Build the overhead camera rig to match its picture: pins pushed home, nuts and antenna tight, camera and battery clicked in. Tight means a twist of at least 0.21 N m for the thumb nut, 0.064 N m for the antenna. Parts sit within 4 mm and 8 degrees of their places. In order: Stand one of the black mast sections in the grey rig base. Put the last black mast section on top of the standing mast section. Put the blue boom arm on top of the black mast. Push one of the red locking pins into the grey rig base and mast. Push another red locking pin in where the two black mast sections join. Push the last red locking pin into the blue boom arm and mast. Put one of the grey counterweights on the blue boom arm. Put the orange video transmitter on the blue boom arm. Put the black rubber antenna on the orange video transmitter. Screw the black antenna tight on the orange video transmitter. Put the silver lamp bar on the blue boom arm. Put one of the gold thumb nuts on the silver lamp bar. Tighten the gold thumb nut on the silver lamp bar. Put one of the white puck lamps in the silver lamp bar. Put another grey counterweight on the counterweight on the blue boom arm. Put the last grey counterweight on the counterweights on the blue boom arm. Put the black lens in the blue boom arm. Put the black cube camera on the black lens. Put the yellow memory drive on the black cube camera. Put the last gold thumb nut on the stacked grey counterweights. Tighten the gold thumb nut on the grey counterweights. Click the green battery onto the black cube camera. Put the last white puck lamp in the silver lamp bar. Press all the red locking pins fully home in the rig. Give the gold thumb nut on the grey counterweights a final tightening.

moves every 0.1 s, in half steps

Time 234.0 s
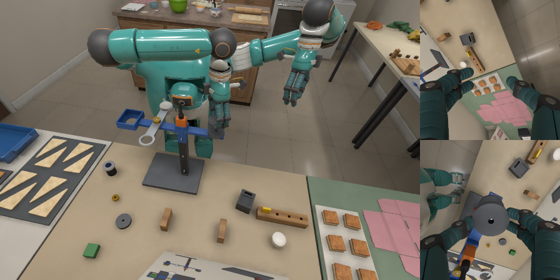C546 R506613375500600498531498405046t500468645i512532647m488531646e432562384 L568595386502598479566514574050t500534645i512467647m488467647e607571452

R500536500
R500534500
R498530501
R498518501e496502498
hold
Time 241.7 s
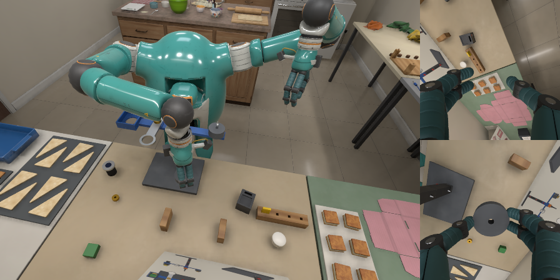C546 R483633339500600500527500404046t500469645i512532647m488532646e418578376 L568595386502598480566514574050t500534645i512467647m488467647e607571451

R558418574500496500500e533452518
R554418579502496499500e530452520
R551420582e532450523
R549422583500496500500
R549422583
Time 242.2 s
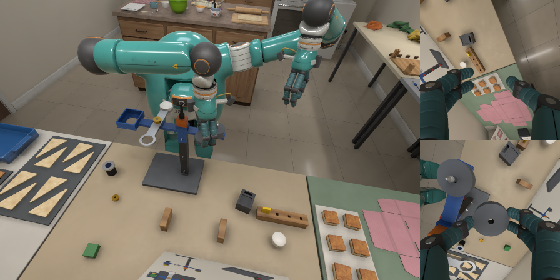C546 R497611360501600500531499405046t500469645i512532647m488532646e427565382 L568595386502598480566514574050t500534645i512467647m488467647e607571451

R546438578500496500500
R541462569
R525500541
R508526514
R499526498
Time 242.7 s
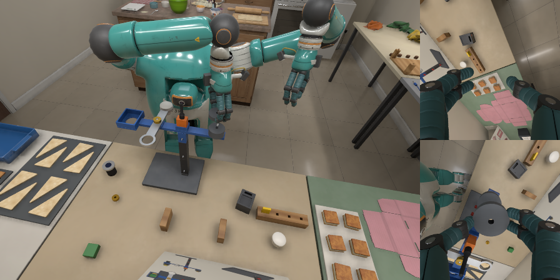C546 R506605374500600499532499405046t500469645i512532647m488532646e433560385 L568595386502598479566514574050t500534645i512467647m488467647e607571452

hold
hold
hold
R504510505501500502500
R508520507501500504500
